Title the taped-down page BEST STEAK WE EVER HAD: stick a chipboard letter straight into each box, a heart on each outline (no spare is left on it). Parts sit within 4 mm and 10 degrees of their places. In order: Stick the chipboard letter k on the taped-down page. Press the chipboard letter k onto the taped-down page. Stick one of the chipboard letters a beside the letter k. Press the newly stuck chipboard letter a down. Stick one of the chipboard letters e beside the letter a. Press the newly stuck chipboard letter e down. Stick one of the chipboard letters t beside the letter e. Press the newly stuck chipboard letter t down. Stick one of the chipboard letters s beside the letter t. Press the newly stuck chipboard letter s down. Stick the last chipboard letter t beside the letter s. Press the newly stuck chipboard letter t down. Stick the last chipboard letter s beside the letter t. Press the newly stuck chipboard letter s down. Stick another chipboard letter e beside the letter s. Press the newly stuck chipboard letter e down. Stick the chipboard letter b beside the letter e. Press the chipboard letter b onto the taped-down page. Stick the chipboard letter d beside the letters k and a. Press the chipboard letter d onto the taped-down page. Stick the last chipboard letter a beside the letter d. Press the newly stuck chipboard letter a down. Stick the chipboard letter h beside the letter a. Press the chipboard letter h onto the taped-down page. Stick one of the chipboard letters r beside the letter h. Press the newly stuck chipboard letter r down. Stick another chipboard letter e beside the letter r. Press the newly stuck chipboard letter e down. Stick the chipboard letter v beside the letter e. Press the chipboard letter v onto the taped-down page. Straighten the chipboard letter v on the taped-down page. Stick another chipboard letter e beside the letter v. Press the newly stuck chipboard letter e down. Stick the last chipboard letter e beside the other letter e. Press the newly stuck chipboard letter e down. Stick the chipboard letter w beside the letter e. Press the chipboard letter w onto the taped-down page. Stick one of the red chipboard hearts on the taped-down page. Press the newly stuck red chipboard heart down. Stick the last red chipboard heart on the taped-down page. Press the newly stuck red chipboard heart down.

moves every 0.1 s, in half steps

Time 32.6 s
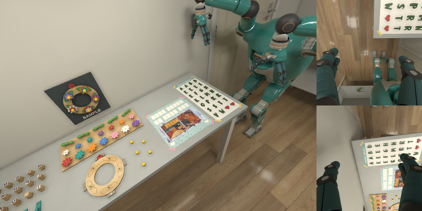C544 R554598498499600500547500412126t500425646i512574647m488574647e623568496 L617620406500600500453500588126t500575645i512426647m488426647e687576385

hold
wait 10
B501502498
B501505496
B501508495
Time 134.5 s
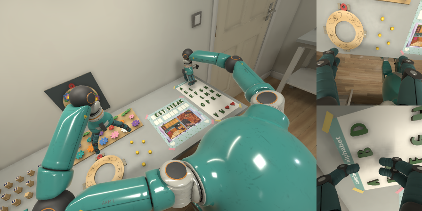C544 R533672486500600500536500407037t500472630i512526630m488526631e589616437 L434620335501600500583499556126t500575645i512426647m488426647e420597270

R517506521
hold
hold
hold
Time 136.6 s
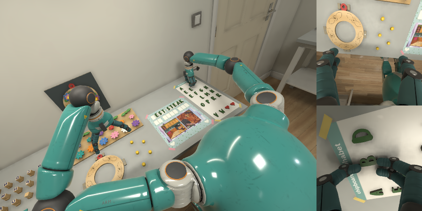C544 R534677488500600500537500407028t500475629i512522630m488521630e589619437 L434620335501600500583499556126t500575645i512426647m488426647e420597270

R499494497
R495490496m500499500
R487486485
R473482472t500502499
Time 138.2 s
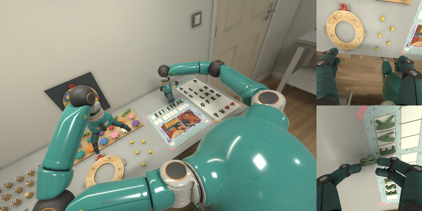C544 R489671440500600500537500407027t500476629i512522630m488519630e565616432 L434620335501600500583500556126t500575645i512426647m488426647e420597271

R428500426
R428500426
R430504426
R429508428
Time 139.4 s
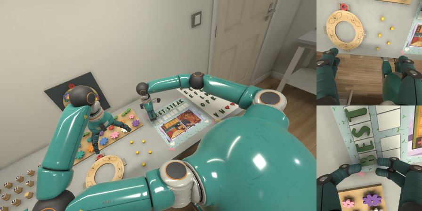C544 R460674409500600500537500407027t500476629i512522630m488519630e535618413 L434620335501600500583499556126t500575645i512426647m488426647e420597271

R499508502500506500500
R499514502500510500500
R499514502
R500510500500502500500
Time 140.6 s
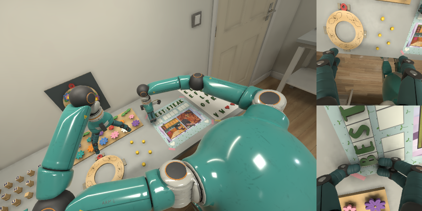C544 R460677410500600500532500405033t500474629i512525630m488523630e535620413 L434620335501600500583499556126t500575645i512426647m488426647e420597271

Rm500502501
hold
R500494500
R501490498
R509492489
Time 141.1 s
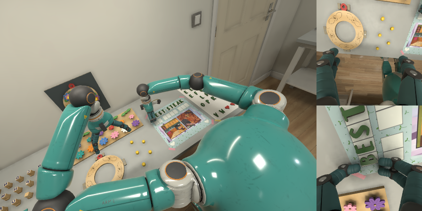C544 R460676410500600500532500405033t500474629i512525630m488524631e535619413 L434620335501600500583499556126t500575645i512426647m488426647e420597271

R518496480
R520500481
R515504487
R507510494
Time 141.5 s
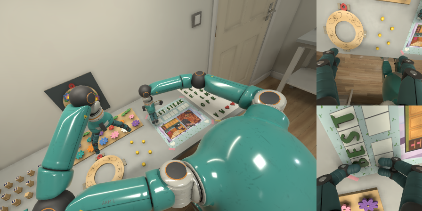C544 R464676406500600500532500405033t500474629i512525630m488524631e538619416 L434620335501600500583499556126t500575645i512426647m488426647e420597271

R501514498
R500510500
hold
hold
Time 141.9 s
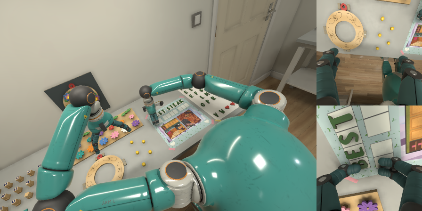C544 R464677406500600500532500405033t500475628i512525630m488524631e538620416 L434620335501600500583499556126t500575645i512426647m488426647e420597271

R501496498t500499502
R502484501
R508480510
R520480523t500499500i500501500m500502500
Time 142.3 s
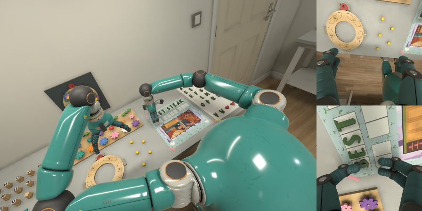C544 R465674407500600500532500405034t500474630i512525630m488524631e539619417 L434620335501600500583499556126t500575645i512426647m488426647e420597270

R536484541
R551484556
R563488568
R570492574500498500500
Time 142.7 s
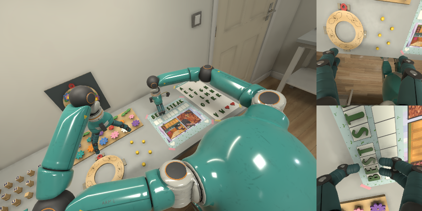C544 R477671420500600500532500405036t500473630i512526631m488526631e550617425 L434620335501600500583499556126t500575645i512426647m488426647e420597270

R573498577
R573500577
R571500576
R571500576
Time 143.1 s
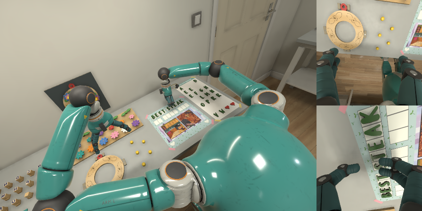C544 R492671437500600500533500406036t500473630i512526631m488526631e566617432 L434620335501600500583499556126t500575645i512426647m488426647e420597270

R570500578500498500500
R570502578
R571500576
R573500577501498498500
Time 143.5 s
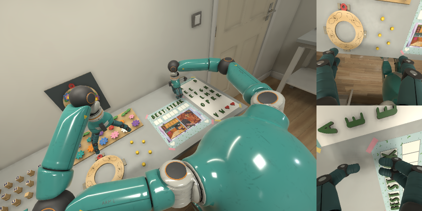C544 R508671454499600500534500406036t500473630i512526631m488526631e579617436 L434620335501600500583499556126t500575645i512426647m488426647e420597270

R572500579
R570500578
R571500576
R571500576500498500500
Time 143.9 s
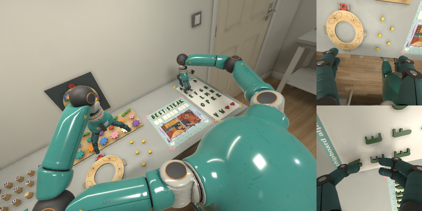C544 R523671471500600500535500406036t500473630i512526631m488526631e589616437 L434620335501600500583499556126t500575645i512426647m488426647e420597270

R571500576
R571500576
R568504573
R561506568
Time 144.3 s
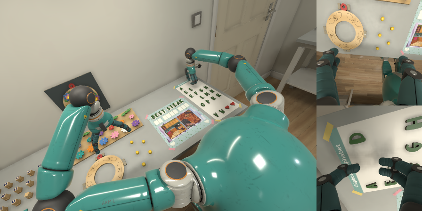C544 R538671487500600500536500407036t500473630i512526631m488526631e594616437 L434620335501600500583499556126t500575645i512426647m488426647e420597270

R549508556500498500500
R535510538
R518508519
R506502507
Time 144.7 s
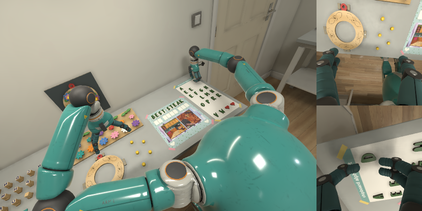C544 R545673494500600499537500407036t500473630i512526631m488526631e593617437 L434620335501600500583499556126t500575645i512426647m488426647e420597270

hold
hold
R498510499
R498518499
R498520499
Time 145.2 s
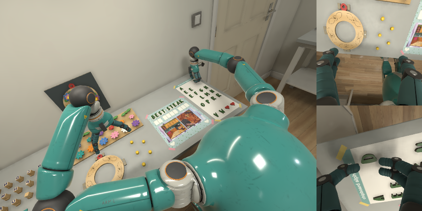C544 R544675494500600500536500407036t500473630i512526631m488526631e593618437 L434620335501600500583499556126t500575645i512426647m488426647e420597271

R500516500
R500512500
R500508500
hold
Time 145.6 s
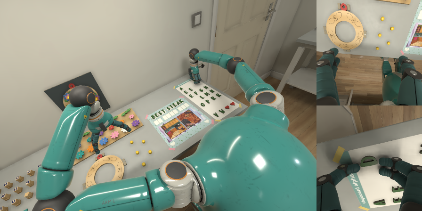C544 R544677494500600500536500407036t500473630i512526631m488526631e593619437 L434620335501600500583499556126t500575645i512426647m488426647e420597271

hold
Rt500505500i500496500m500496500
Rt500506500i500495500m500495500
Ri500495500m500495500
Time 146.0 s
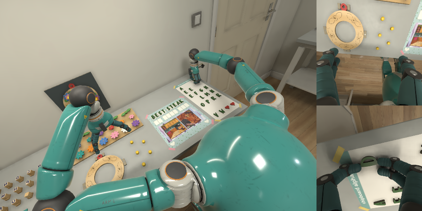C544 R544678494500600500536500407029t500476630i512523631m488523631e593619437 L434620335501600500583499556126t500575645i512426647m488426647e420597271

Rt500499499i500495500m500495500
Rt500500498i500499499m500499499
Rt500502498i500498499m500500499
Rt500501499i500500499
R500500500t500503500i500498500m500499500
R500498500t500502500m500499500
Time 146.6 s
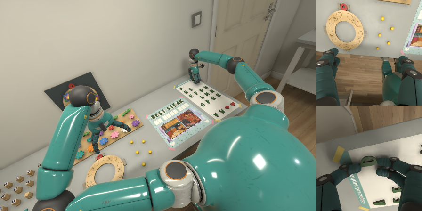C544 R544677494500600500536500407028t500476629i512522631m488520630e593619437 L434620335501600500583499556126t500575645i512426647m488426647e420597271

R499494497i500498499
R498490495t500502499i500497499
R493484481
R486482467
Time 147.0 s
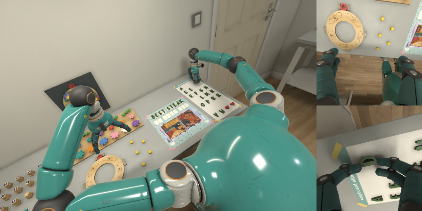C544 R543675491500600500536500407027t500476629i512522631m488520630e594618437 L434620335501600500583499556126t500575645i512426647m488426647e420597271

R478482446
R471486429e529482498
R467488419
R463490413500500500500
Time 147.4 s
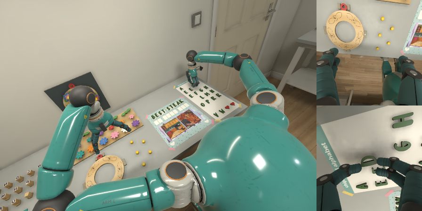C544 R537672476500600500537500407027t500476629i512522631m488520630e600615437 L434620335501600500583499556126t500575645i512426647m488426647e420597271

R462494410
R464496411
R464496411
R461496412
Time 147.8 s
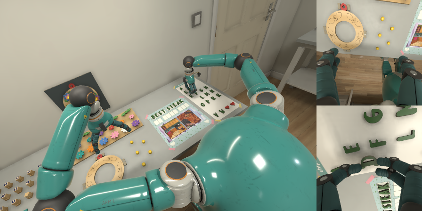C544 R529671456500600501536501407027t500476629i512522631m488520630e602614436 L434620335501600500583499556126t500575645i512426647m488426647e420597271

R461500412
R463506413
R466510416
R468512421
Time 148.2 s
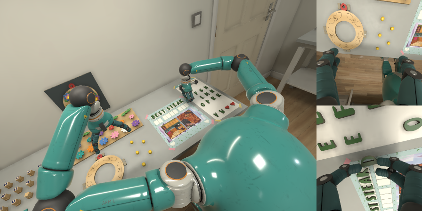C544 R521672437500600501536501407027t500476629i512522631m488520630e597616437 L434620335501600500583499556126t500575645i512426647m488426647e420597271

R474512437
R481510456
R488506477
hold
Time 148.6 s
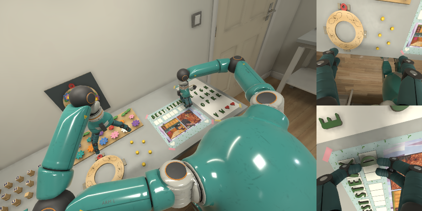C544 R518674429500600500536500407027t500476629i512522631m488520630e592617437 L434620335501600500583499556126t500575645i512426647m488426647e420597271

R500500500
hold
R500502500500502500500
R500508500500508500500
R500512500500512500500
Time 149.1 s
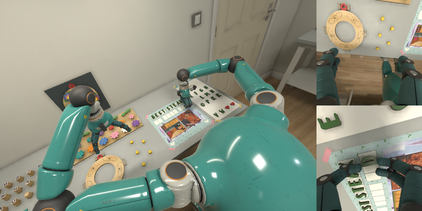C544 R518675429500600500534500406027t500476629i512522631m488520630e592617437 L434620335501600500583499556126t500575645i512426647m488426647e420597271

R500512500500508500500
R500512500
R500508500
R500506500t500501500
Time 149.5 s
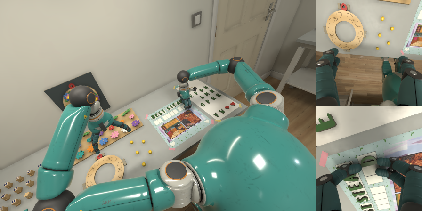C544 R518677429500600500531500405027t500476629i512522631m488520630e592619437 L434620335501600500583499556126t500575645i512426647m488426647e420597271

R500502500i500499500
Rt500499500i500501500m500501500
Rt500498500i500503500m500503500
Rt500497500
Rt500498500m500503500
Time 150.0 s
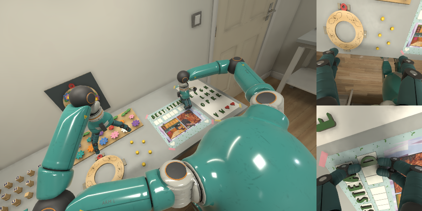C544 R518677429500600500531500405031t500475629i512524631m488522630e592619437 L434620335501600500583499556126t500575645i512426647m488426647e420597271

Rm500502500
hold
R500498500m500501501
R500494500t500501500
R503490499
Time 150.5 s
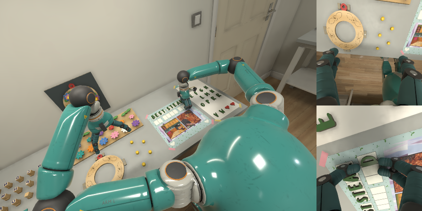C544 R518677429500600500531500405033t500474629i512525631m488524631e592619437 L434620335501600500583499556126t500575645i512426647m488426647e420597271

R509492489e509488500
R518496480
R517500481
R513504486
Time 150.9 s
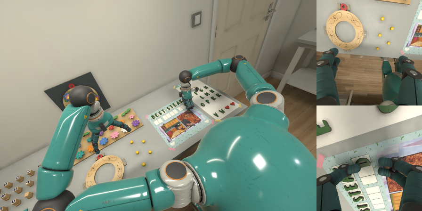C544 R521676426500600500531500405033t500475629i512525631m488524631e595617437 L434620335501600500583499556126t500575645i512426647m488426647e420597271

R505510494
R501514498
R500512500
Rt500499501
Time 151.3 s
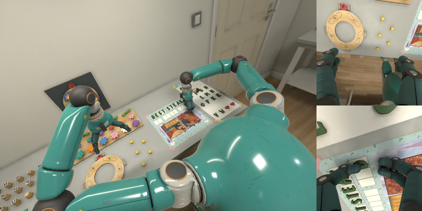C544 R521677426499600501530501405032t500475628i512525631m488524631e595618437 L434620335501600500583499556126t500575645i512426647m488426647e420597271

hold
Rt500499502
R501506498
R501496498t500498503
R500486500
R498480514498502499500t500499502
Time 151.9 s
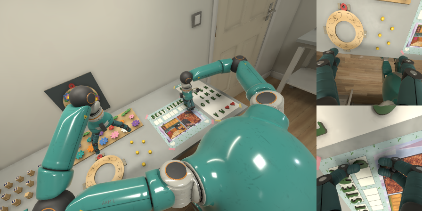C544 R521676425500600500531500405034t500473630i512525631m488524631e595617437 L434620335501600500583499556126t500575645i512426647m488426647e420597271

R497480531500506500500t500499500i500501500m500502500
R492484556500508500500t500499499
R489484576500510500500
R487486591500512500500t500500499
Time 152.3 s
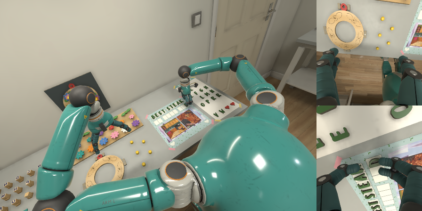C544 R520672437500600500525500403036t500472630i512526631m488526631e595616437 L434620335501600500583499556126t500575645i512426647m488426647e420597271

R487490600500512500500
R486496603501514498500
R486500603503514499500
R487504600502512501500
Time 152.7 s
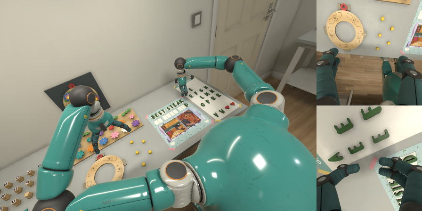C544 R517671459501600499515499401036t500473630i512526631m488526631e588616437 L434620335500600500583499556126t500575645i512426647m488426647e420597271

R489506592502512501500
R491510573502510501500
R491510553502508501500
R494506528
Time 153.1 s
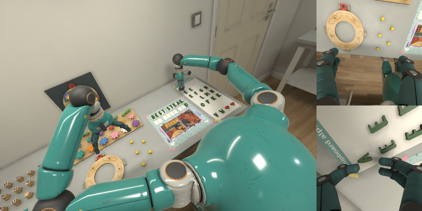C544 R515672475500600499508499400036t500473630i512526631m488526631e578618436 L434620335500600500583500556126t500575645i512426647m488426647e420597271

R498502510
hold
hold
R500510500
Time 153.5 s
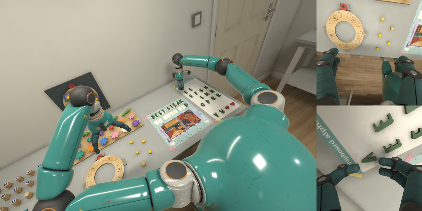C544 R514673476500600500508500400036t500473630i512526631m488526631e577618435 L434620335501600500583499556126t500575645i512426647m488426647e420597271

R500520500
R500520500
R502516501
R502512501
